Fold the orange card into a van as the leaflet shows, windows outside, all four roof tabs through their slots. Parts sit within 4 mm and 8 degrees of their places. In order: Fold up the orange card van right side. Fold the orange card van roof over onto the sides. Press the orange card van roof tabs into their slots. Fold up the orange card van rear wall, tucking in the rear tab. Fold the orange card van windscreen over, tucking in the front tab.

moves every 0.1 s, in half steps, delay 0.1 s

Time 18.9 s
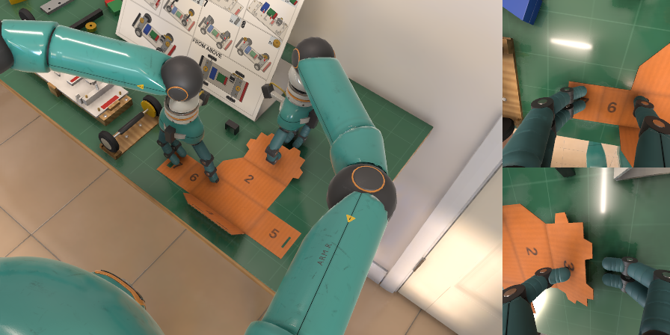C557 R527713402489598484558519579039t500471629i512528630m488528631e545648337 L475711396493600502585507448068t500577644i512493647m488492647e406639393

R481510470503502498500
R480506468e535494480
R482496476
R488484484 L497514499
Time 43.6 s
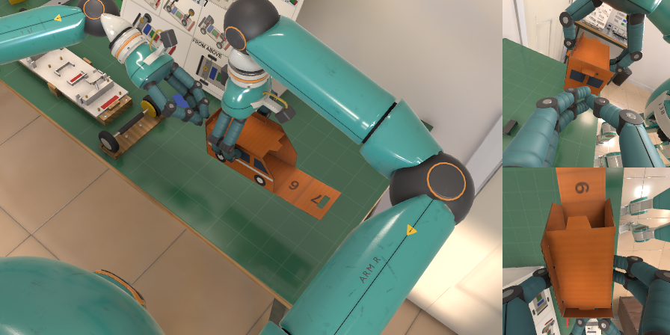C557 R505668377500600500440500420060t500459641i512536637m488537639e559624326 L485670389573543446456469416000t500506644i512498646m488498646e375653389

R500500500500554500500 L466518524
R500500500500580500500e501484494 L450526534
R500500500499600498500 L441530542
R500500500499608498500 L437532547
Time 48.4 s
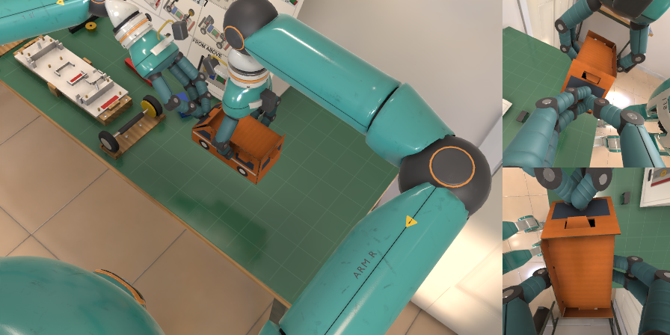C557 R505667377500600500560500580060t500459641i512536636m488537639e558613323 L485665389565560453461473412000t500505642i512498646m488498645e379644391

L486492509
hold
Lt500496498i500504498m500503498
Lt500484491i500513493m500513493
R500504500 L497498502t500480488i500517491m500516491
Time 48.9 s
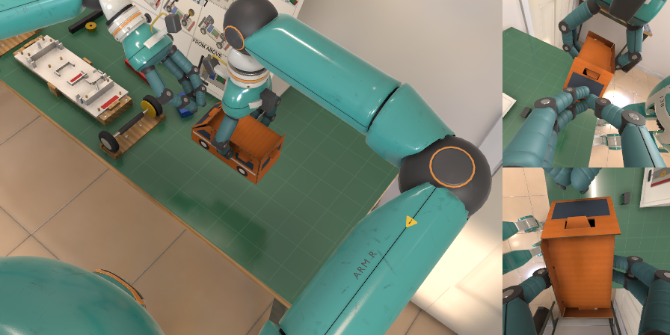C557 R505667377500600500560500580060t500459641i512536636m488537639e558613323 L483664391565560453461473412000t500507643i512496646m488497646e377643391

R500526500499500498500 L488496510t500495496i500502497m500502498
R499552498498500497500 L476494518t500522503i500478503m500477503
R498576501497500495500 L463492528t500537504i500463503m500462503
R500590500495500496500e496536517 L455490533t500538504i500468503m500468503e477488493
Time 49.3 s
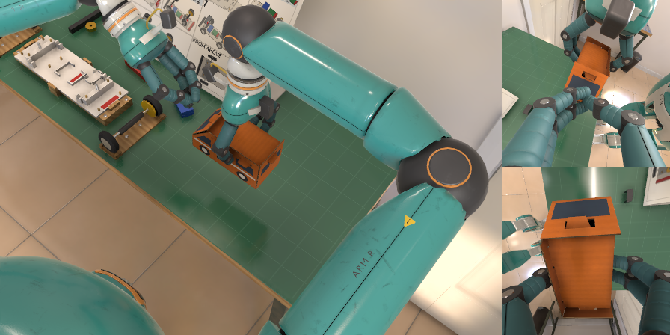C557 R505673377501600499560500580060t500459641i512536636m488537639e558615324 L480663393565560453461473412000t500507641i512495645m488494645e376643390

R500598500495500496500 L451488536t500523501i500476500m500477500
R497594499 L452488533t500509500i500488499
R499576498499502498500 L457490530i500494499
R500556500 L467492526m500498499
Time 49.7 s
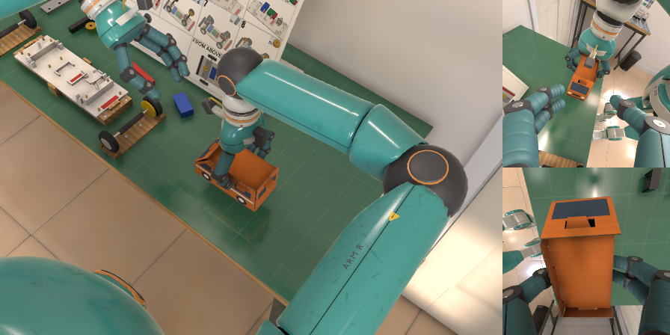C557 R505694377504600496560500580060t500459641i512536636m488537639e557625328 L470660400565560453461473412066t500543645i512460647m488460647e370641389

R501534502 L477492517
R500520500 L486496511t500499500
L492498505i500501500m500501500
L497500502
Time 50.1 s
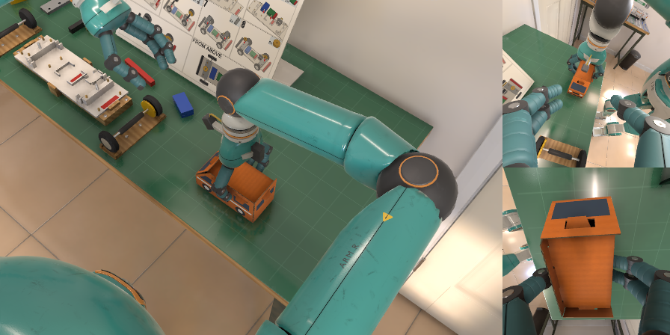C557 R505703377505600496560501580060t500459641i512536636m488537639e557630329 L464659404565560453461473412068t500543645i512458647m488458647e369640388

hold
R500500500
Rt500522494i500484495m500486498
Rt500508499i500494499m500495500
Rt500499501i500501501m500501501
Rt500499503i500502504m500502504
Rt500499504i500503505m500503505
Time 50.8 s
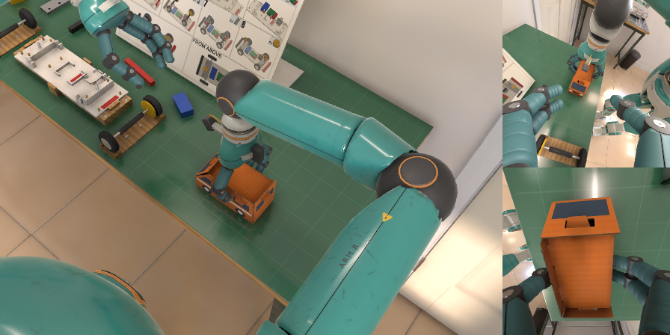C557 R505703377505600496560500580063t500457641i512537637m488538639e557630329 L464659405565560453461473412066t500543645i512459647m488459647e368640388

Rt500498504i500502505m500503506
Rt500490502i500511506m500510504
Rt500492501i500510505
Rt500495500
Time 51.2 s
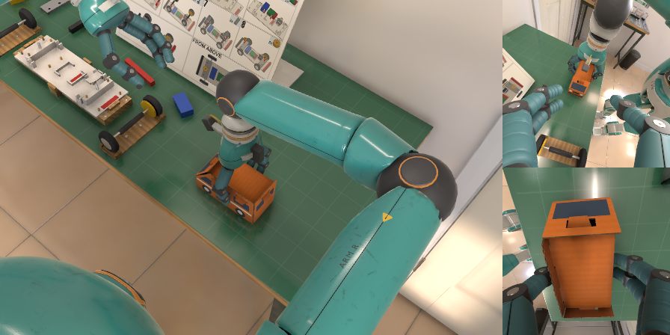C557 R505703377505600496560500580074t500453646i512544644m488544646e557630329 L464659405565560453461473412066t500543645i512459647m488459647e368640388

Rm500503500
R500496500
R500472500t500500499
R500444500e497462495
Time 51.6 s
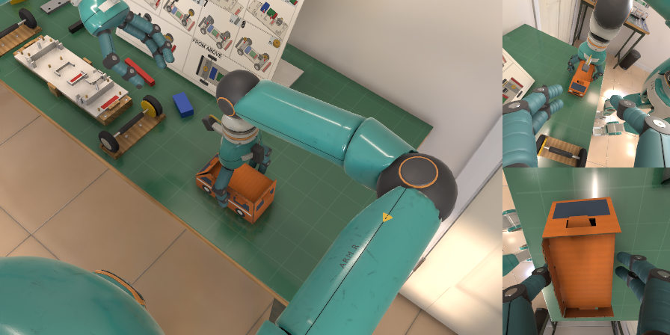C557 R505703377505600496560500580085t500448646i512551647m488550647e557630329 L464659405565560453461473412066t500543645i512459647m488459647e368640388

R500418500499498498500e494454494
R500404500e496454490
R501410502e496458490
R501428502e496464493
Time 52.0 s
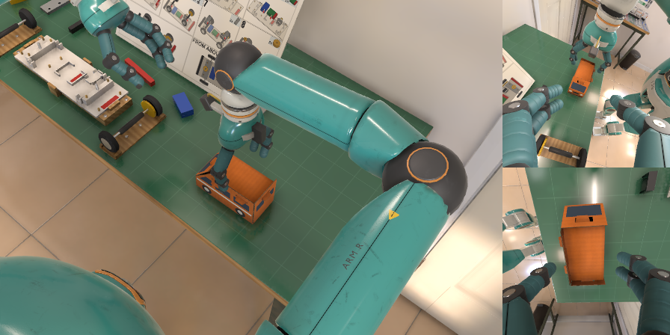C557 R505686377505600496560500580086t500448645i512551647m488550647e556621327 L464659405565560453461473412066t500543645i512459647m488459647e368640388

R500448500e496474493
R500462500
R500482500
hold
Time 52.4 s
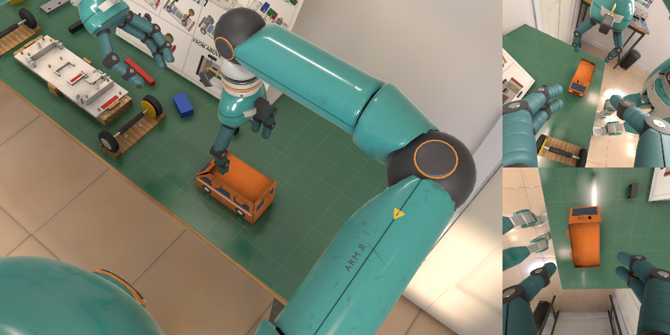C557 R505673377505600496560500580086t500448645i512551647m488551647e556615326 L464659405565560453461473412066t500543645i512459647m488459647e368640388

hold
hold
hold
hold
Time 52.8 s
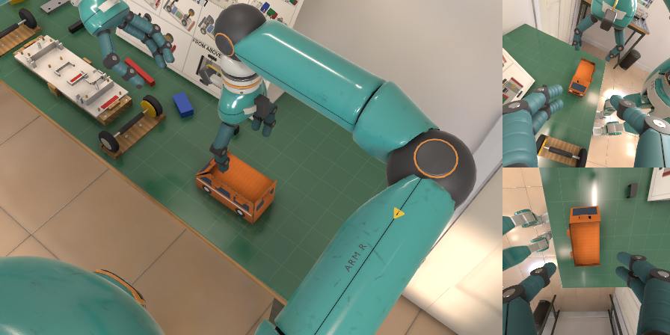C557 R505673377505600495560500580086t500448645i512551647m488551647e555614326 L464659405565560453461473412066t500543645i512459647m488459647e368640388

hold
hold
hold
hold
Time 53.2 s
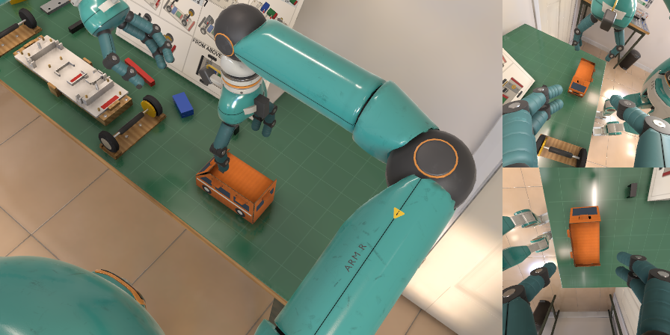C557 R505673377505600496560500580086t500448645i512551647m488551647e555614326 L464659405565560453461473412066t500543645i512459647m488459647e368640388

done
